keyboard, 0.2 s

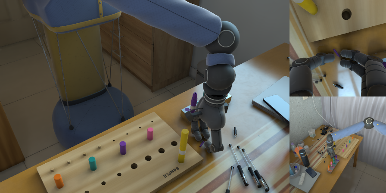R 196 683 595, 0 100 1, -29 -1 96, 14, tips 0 -19 158, 15 17 160, -15 17 160. Base. Camera 686, 0 64 77, 100 0 0

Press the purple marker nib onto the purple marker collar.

> a1 f2 s1
